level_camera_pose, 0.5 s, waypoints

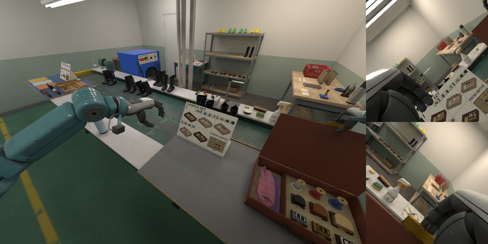R 710 351 431, 18 95 26, 54 -31 78, 33, tips 15 23 124, 21 71 126, 4 71 126. L -108 288 397, 28 91 31, -62 42 -66, 41, tips 15 -19 124, 21 -75 125, 4 -75 125. Base. Head 0 37. Camera 742, 0 60 80, 100 0 0
R678588358518595526554469578033t500500500i500500500m500500500 L473572349528591531438542434041t500500500i500500500m500500500 B500500500 E500500

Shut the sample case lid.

R676590356518595526554469578024t500505500i500496499m500496500 L473572349528591531438542434042t500499500i500501500
